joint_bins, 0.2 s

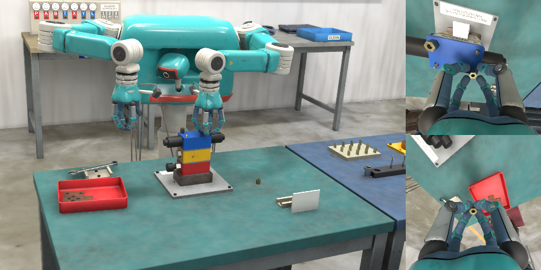R joints 88 51 -76 84 -83 89 -63, 525 -219 208, 0 -1 -100, 41 -91 1, 8, tips 0 -11 123, 11 0 123, 0 10 123, -11 0 122. L joints 87 22 -67 73 86 -96 45, 496 29 179, 0 3 -100, -93 37 1, 22, tips 0 18 123, 17 0 123, 0 -18 123, -17 0 123. Torso joints 470. Base. Camera 1977 -307 707, -92 20 -34, 19 98 5

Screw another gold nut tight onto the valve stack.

129 128 128 128 128 129 128 0 128 128 128 128 128 128 128 128 128 128 128 128 130 129 126 127 132 129 219 44 128 128 128 128 128 128 128 128 128 128 128 128 127 128 128 128
